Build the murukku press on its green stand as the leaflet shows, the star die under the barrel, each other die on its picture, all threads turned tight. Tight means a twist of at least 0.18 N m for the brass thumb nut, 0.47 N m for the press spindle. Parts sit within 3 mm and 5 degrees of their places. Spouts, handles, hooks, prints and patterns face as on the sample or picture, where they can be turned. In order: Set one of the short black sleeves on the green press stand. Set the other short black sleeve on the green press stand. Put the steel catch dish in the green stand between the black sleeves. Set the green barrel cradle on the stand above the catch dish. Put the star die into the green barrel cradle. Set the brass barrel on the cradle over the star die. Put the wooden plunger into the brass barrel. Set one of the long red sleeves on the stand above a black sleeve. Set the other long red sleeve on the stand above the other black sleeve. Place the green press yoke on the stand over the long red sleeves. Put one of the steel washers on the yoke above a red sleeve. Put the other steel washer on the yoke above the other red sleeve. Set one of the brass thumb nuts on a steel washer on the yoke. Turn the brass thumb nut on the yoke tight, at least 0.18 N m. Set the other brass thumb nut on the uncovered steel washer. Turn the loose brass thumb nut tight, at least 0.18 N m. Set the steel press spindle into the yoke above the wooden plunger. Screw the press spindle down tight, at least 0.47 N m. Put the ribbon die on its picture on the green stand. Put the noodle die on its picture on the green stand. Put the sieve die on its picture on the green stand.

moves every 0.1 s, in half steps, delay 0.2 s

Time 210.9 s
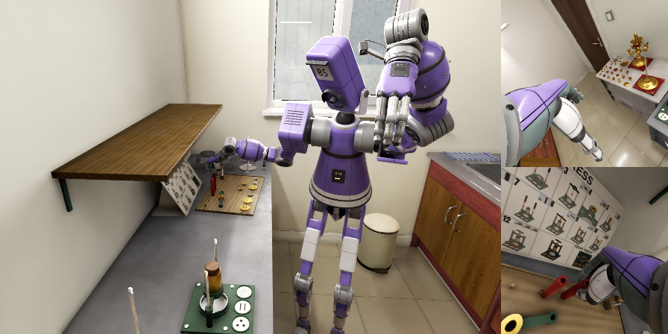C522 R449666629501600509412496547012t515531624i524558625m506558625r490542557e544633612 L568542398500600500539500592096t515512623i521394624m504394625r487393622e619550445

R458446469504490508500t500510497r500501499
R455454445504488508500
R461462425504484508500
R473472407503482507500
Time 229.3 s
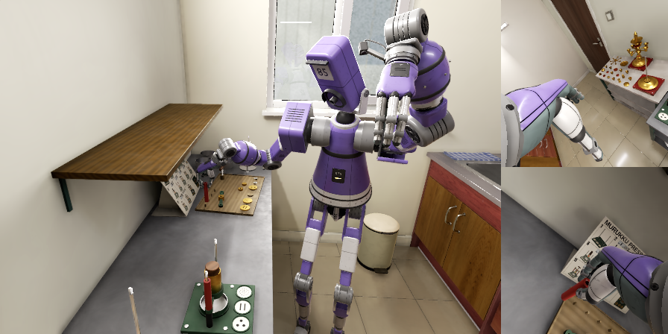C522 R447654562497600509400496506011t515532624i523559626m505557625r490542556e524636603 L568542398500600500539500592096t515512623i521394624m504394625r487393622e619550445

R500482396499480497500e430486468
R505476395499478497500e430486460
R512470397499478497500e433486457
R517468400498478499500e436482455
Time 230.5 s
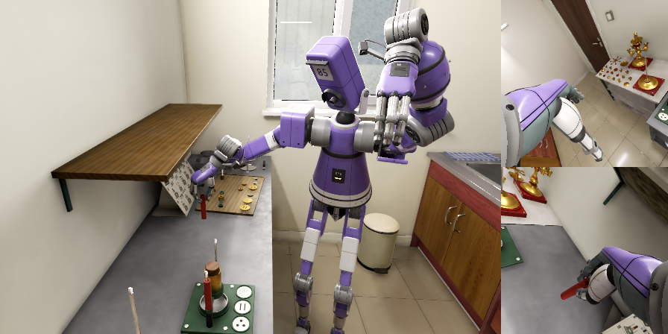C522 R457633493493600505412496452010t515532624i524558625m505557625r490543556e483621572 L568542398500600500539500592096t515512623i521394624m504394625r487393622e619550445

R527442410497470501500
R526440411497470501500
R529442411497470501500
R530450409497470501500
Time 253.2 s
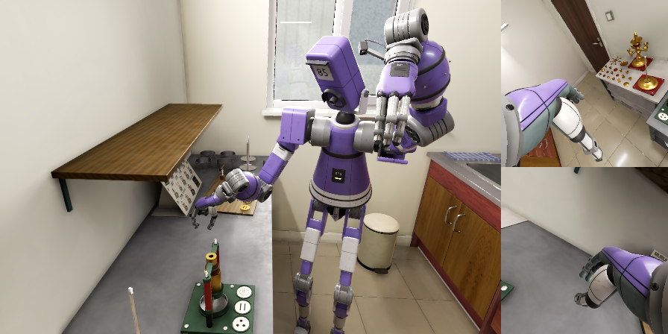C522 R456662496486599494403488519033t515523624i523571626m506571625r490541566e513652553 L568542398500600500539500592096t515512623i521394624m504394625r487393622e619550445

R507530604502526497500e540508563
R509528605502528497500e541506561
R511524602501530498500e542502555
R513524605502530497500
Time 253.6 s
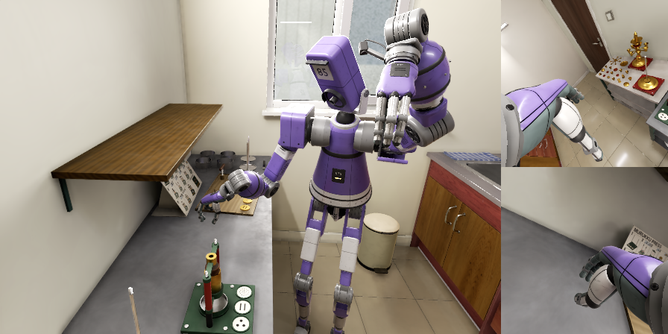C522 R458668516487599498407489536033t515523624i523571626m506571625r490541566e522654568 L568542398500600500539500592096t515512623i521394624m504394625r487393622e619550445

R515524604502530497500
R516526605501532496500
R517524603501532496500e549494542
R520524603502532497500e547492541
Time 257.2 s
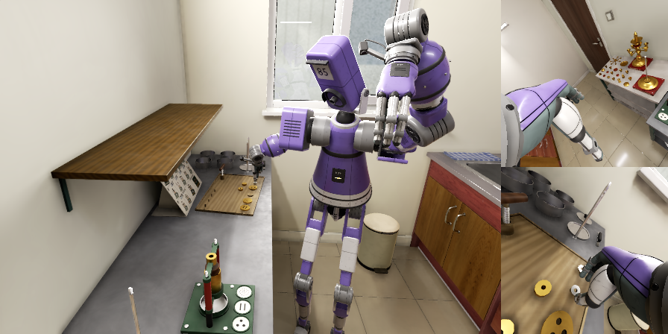C522 R508684655500600502514498599033t515523624i523571626m506571625r490541566e573605623 L568542398500600500539500592096t515512623i521394624m504394625r487393622e619550445

R500522500
R500528500
R500528500
R500522500
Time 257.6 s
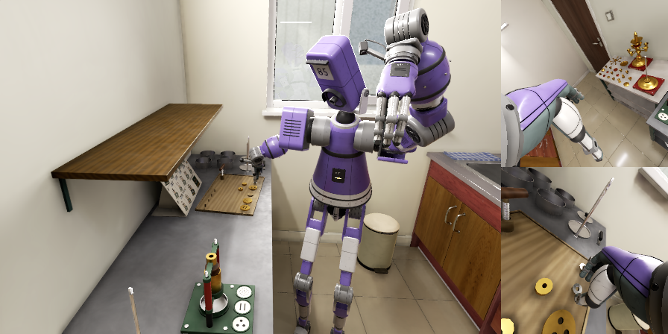C522 R508689655500600502514498599033t515523624i523571626m506571625r490541566e572607622 L568542398500600500539500592096t515512623i521394624m504394625r487393622e619550445

R498514499
R500506500
R500502500
Rt500503500i500496500m500497500
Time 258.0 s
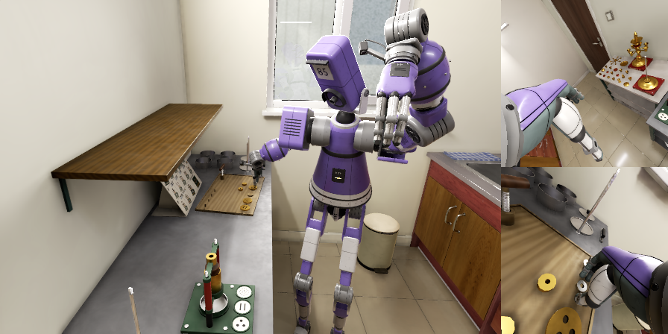C522 R508691655500600502514498599033t515523624i523571626m506571625r490541566e572609622 L568542398500600500539500592096t515512623i521394624m504394625r487393622e619550445

Rt500505500i500494500m500495500
Ri500494500m500495500
Rt500505500i500494500m500495500
Rt500504500i500494500m500495500
Rt500505500i500494500m500495500
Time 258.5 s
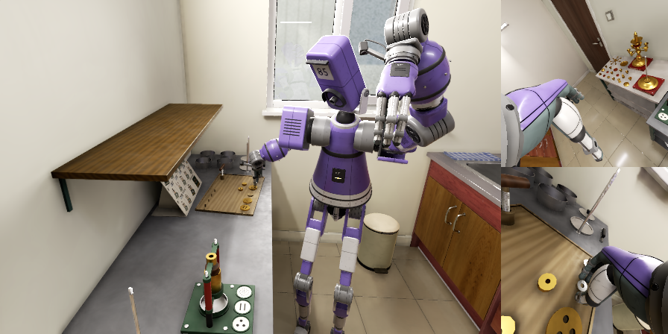C522 R508691654500600502514498599022t515527624i523564626m506565625r490541566e572609622 L568542398500600500539500592096t515512623i521394624m504394625r487393622e619550445

Rt501500500i500498500m500495500
Ri500499499m500494500
Rt501505499i500495499m500499499
Rt500511498i499493498m500498498r500500498
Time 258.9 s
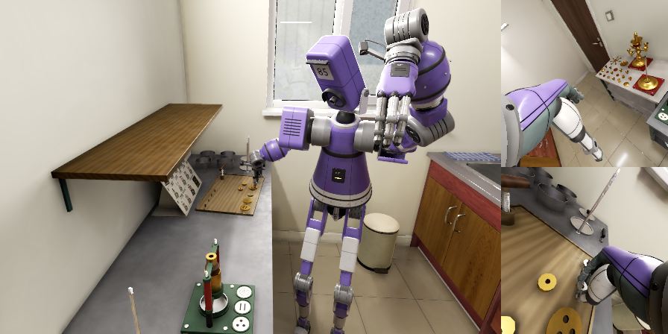C522 R508691655500600502514498599018t515527625i524561626m506560626r490541566e572609622 L568542398500600500539500592096t515512623i521394624m504394625r487393622e619550445

Rt500513497r500500497
Rm500497498r500500497
Rm500496498r500500497
Ri499494498r500500497
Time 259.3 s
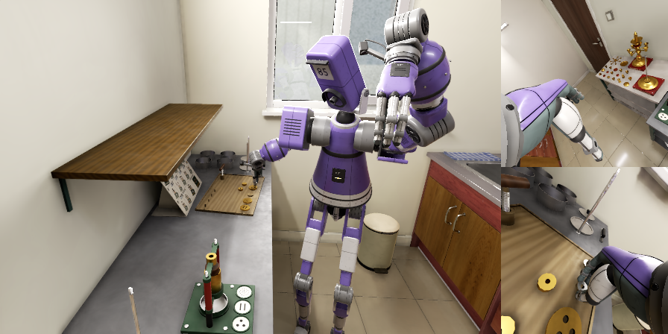C522 R508691654500600502514498599016t514529625i524559626m506560625r490541563e572609622 L568542398500600500539500592096t515512623i521394624m504394625r487393622e619550445

Rr500500497
R500500500
R500490500t502510497r500501497
R498478496
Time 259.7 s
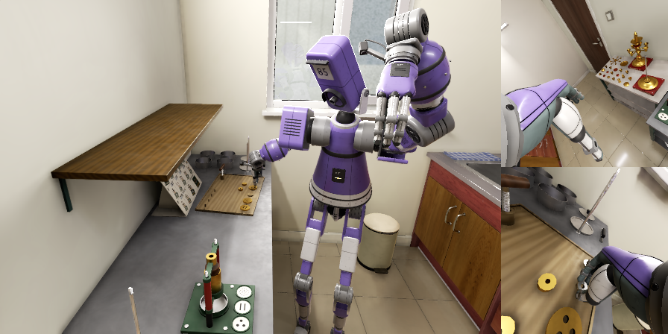C522 R508691654500600502514498599016t514529624i524559626m507560625r490541559e572609622 L568542398500600500539500592096t515512623i521394624m504394625r487393622e619550445

R488472482500496500500
R477472463500490500500r500501498
R462474438502486501500
R450474420502482501500
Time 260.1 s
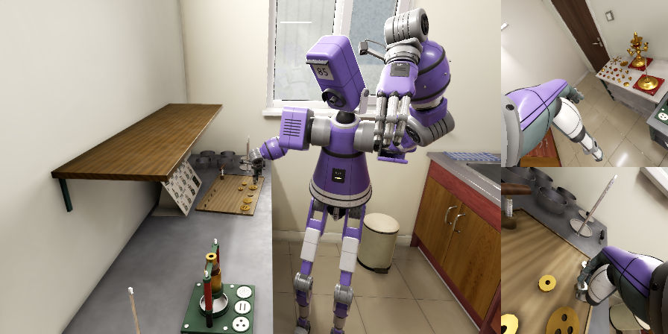C522 R505686650500600502510498599016t515529624i524559626m507560625r490542557e572607622 L568542398500600500539500592096t515512623i521394624m504394625r487393622e619550445

R445476413500480500500e462502510
R445478410500478500500
R447480407499478502500
R445482403499478502500
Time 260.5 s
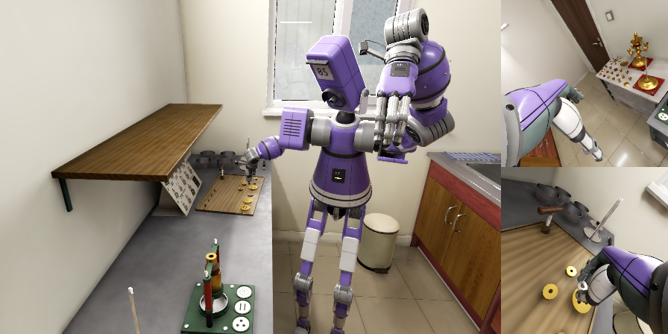C522 R495681634499600504498496600016t515529624i524559626m507560625r490543556e565608624 L568542398500600500539500592096t515512623i521394624m504394625r487393622e619550445

R447484407499478502500e435520500
R446486401497476501500e429520498
R451492402497476501500e429526491
R452494400497474501500e425526486
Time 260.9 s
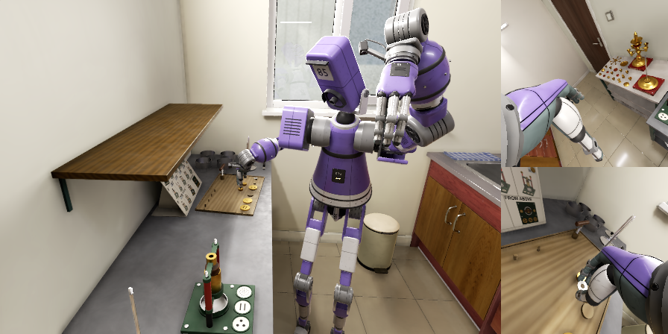C522 R482677611497600502479497598016t515529624i524559626m507560625r490543556e551613624 L568542398500600500539500592096t515512623i521394624m504394625r487393622e619550445

R456498401497474501500e426526481
R459502396497472501500e425528476
R467506396496472499500e427524473
R471508393496470499500e429522469
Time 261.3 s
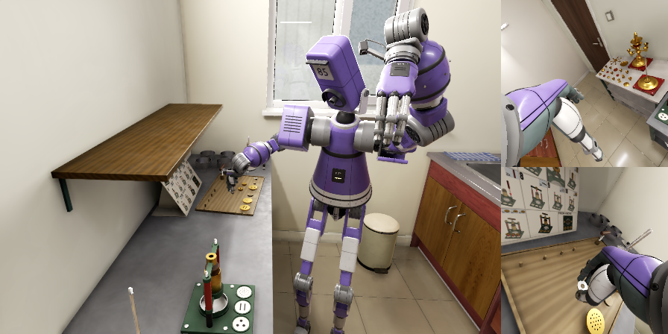C522 R472676588496600500460498591016t515529624i524559626m507560625r490543556e535619620 L568542398500600500539500592096t515512623i521394624m504394625r487393622e619550445

R474508396496468499500e431518466
R478504393496466499500e434516463
R480496390496464499500e433512460
R482490394494466501500e435508456
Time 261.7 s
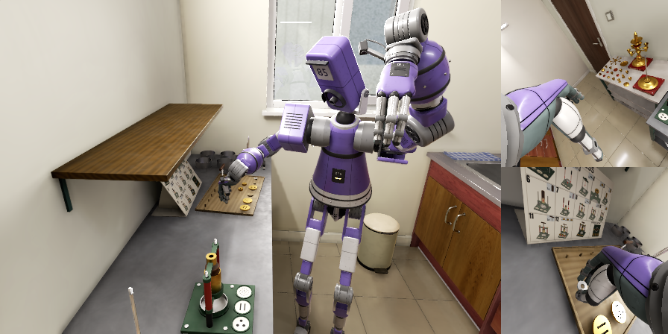C522 R467678567497600497441501581016t515529624i524559626m507560625r490543556e519624612 L568542398500600500539500592096t515512623i521394624m504394625r487393622e619550445

R484482395494466501500e435502454
R484474395494466501500e435500449
R484472398494468501500e439498444
R487470395496468499500e438494439
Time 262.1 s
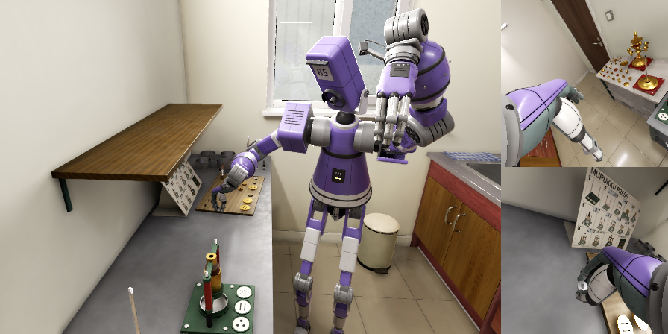C522 R463674541498600493420502560016t515529624i524559626m507560625r490543556e504624601 L568542398500600500539500592096t515512623i521394624m504394625r487393622e619550445

R489468394497468501500e438490434
R493470396497470501500e446492433
R494470395497472501500e453494427
R495468393497470501500
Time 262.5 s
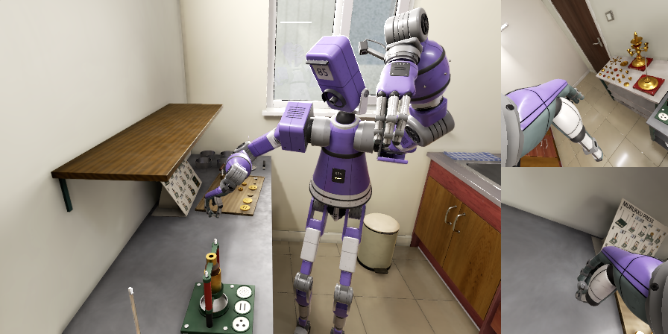C522 R460667517499600491408503540016t515529624i524559626m507560625r490543556e491623587 L568542398500600500539500592096t515512623i521394624m504394625r487393622e619550445

R494464395497470501500
R494460397497472501500
R493454399497472501500
R491448402497470501500
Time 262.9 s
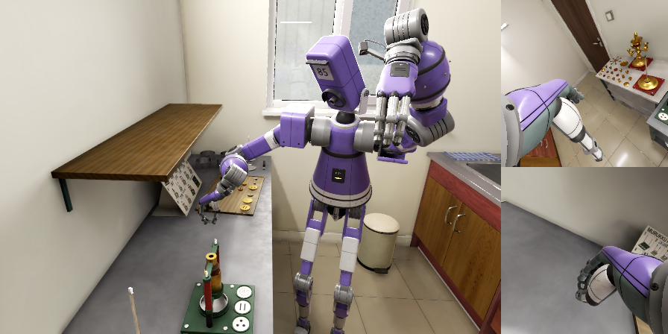C522 R459659494500600491402502519016t515529624i524559626m507560625r490543556e483623569 L568542398500600500539500592096t515512623i521394624m504394625r487393622e619550445

R494446405497472501500
R497448404497476501500
R505454400499478502500
R510462399501480503500
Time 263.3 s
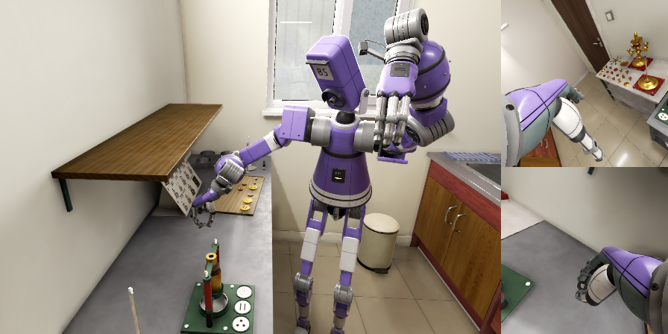C522 R458649475502599490400502500016t515529624i524559626m507560625r490543556e481623550 L568542398500600500539500592096t515512623i521394624m504394625r487393622e619550445

R515468395502484504500
R519474392502486504500
R522480392502486504500
R525484391502488504500e529470404
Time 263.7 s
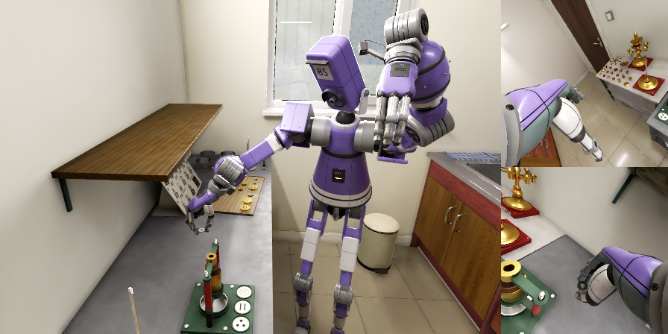C522 R461641450501600493401500485016t515529624i524559626m507560625r490543556e485621527 L568542398500600500539500592096t515512623i521394624m504394625r487393622e619550445

R525486394505490503500
R525490394505490503500
R526494397502490504500
R526500404502490504500
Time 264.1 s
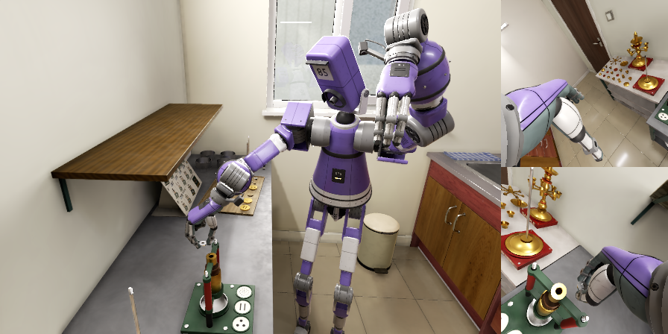C522 R465638429500600497403499477016t515529624i524559626m507560625r490543556e493613506 L568542398500600500539500592096t515512623i521394624m504394625r487393622e619550445

R520506427502494504500
R514512454501498503500
R505510479
R501504496
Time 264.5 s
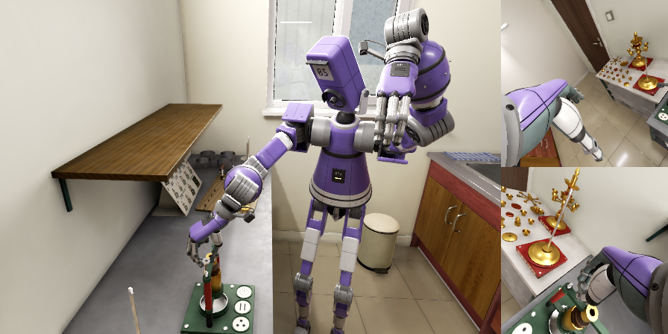C522 R470638411497600500404497471016t515529624i524559626m507560625r490543556e504605492 L568542398500600500539500592096t515512623i521394624m504394625r487393622e619550445

hold
R500502500
hold
hold
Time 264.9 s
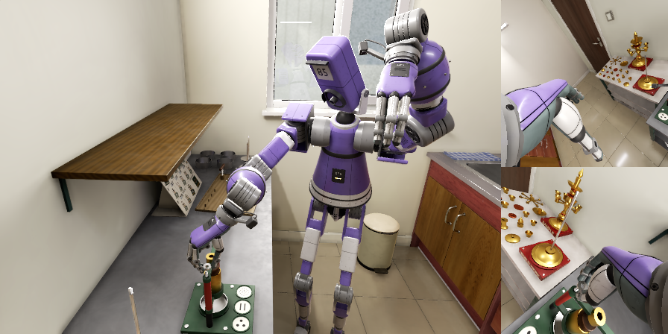C522 R471638409497600499404497471016t515529624i524559626m507560625r490543556e504605491 L568542398500600500539500592096t515512623i521394624m504394625r487393622e619550445

hold
Rt503510498i499493498r500501500
hold
R497500501
hold
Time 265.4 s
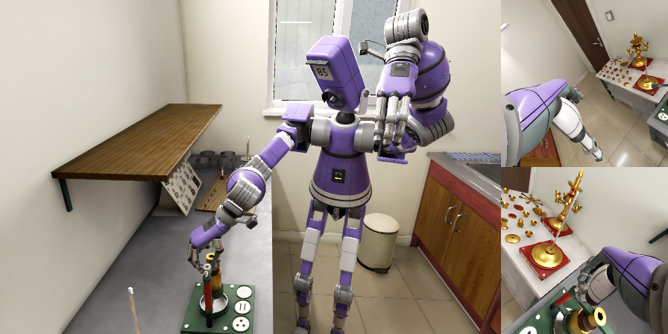C522 R471638409497600499404497471016t516529624i525559626m507560625r490543555e504605491 L568542398500600500539500592096t515512623i521394624m504394625r487393622e619550445

hold
Rt500510498m499497499
hold
R500506500
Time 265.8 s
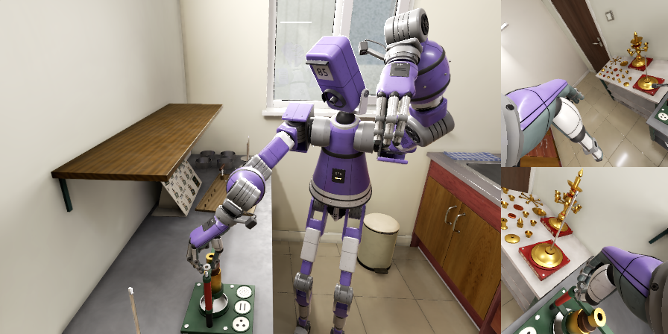C522 R470638409497600499404497471016t516529625i525559626m506560625r490543556e504605491 L568542398500600500539500592096t515512623i521394624m504394625r487393622e619550445

R498514499
R498518499
R498516499
R500514500
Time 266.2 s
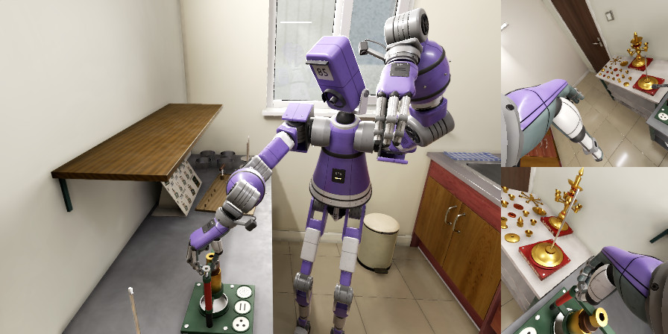C522 R470641409497600499404497471016t515529625i525559626m506560625r490543556e505606491 L568542398500600500539500592096t515512623i521394624m504394625r487393622e619550445

R500514500
R500512500
R500512500
R500508500
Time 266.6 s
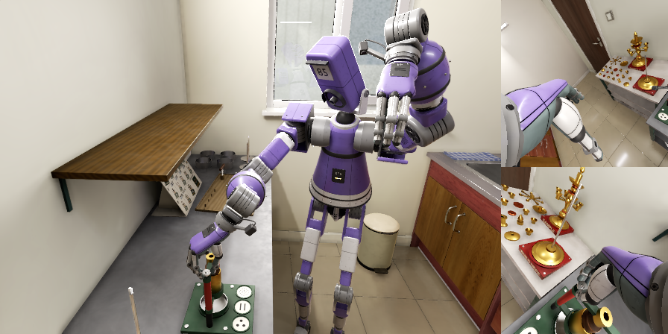C522 R470644409497600499404497471016t515529625i525559626m506560625r490543556e505607491 L568542398500600500539500592096t515512623i521394624m504394625r487393622e619550445

hold
hold
R500500500t501508498i498495498m500497499
Rt500503500i499498500m500499500
Rt500499500i500501500m500501500
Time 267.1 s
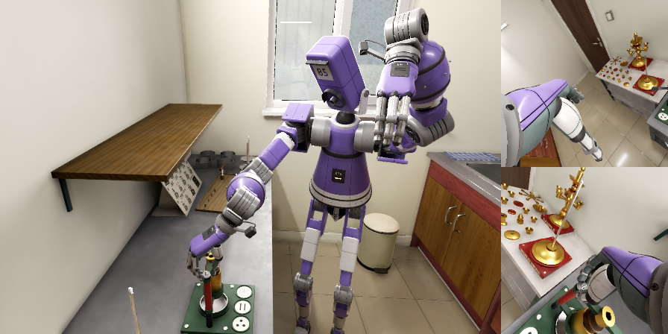C522 R470645409497600499404497471016t515529625i524559626m506560625r490543556e505607491 L568542398500600500539500592096t515512623i521394624m504394625r487393622e619550445

Rt500499500m500501500
Rt500498500i500502500m500502500
Rt500498500i500502500m500503500
Rt500495500i500507500m500506500r500499502
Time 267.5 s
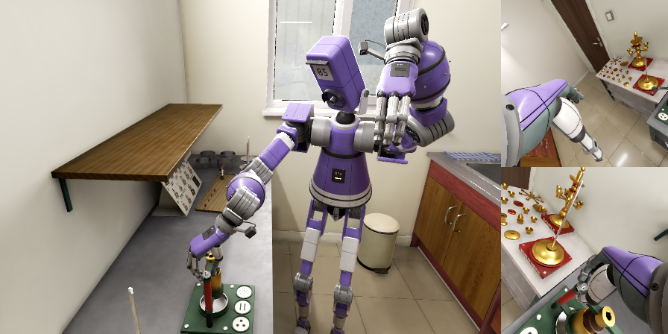C522 R470645409497600499404497471020t515526625i524561626m506562625r490543556e505607491 L568542398500600500539500592096t515512623i521394624m504394625r487393622e619550445

Ri500509499m500507500r500499505
Rt500498499m500506500r500499505
Rr500499505
Rt500501500r500499505
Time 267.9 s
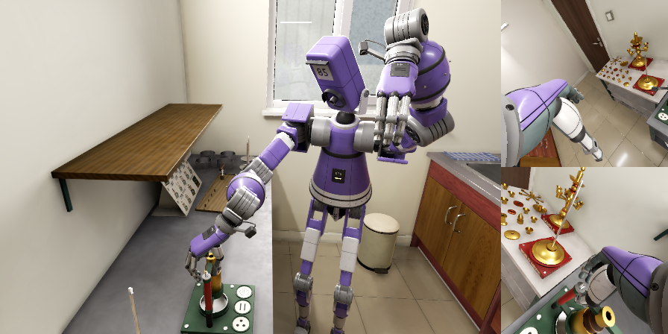C522 R470645409497600499404497471032t515522625i524570625m506569625r490542560e505607491 L568542398500600500539500592096t515512623i521394624m504394625r487393622e619550445

Rr500498504
Rr500499503
hold
hold
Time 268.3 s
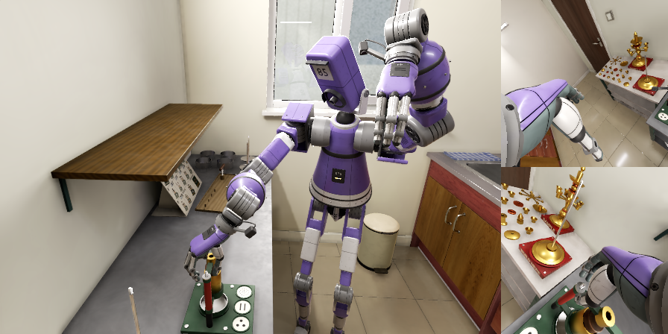C522 R470645409497600499404497471033t515523625i524571625m506570625r490540566e505607491 L568542398500600500539500592096t515512623i521394624m504394625r487393622e619550445

R499486502
R498472506499498497500
R492466526499500497500
R486468549498502496500
R479472575496502492500e442524565
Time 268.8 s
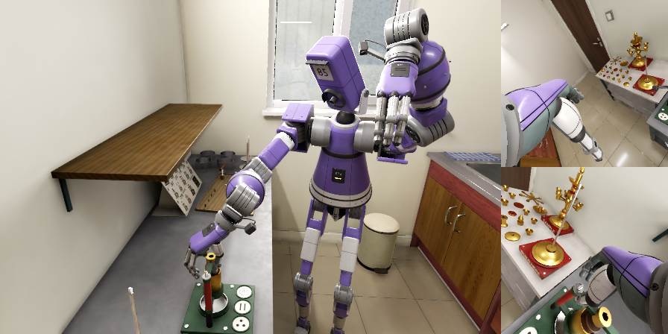C522 R470641410498600499404498471032t515523625i524571625m506570625r490540566e502607494 L568542398500600500539500592096t515512623i521394624m504394625r487393622e619550445

R471478596497504491500e435528582
R472492606498506489500e442532589
R474506610498508489500
R476516607498508489500
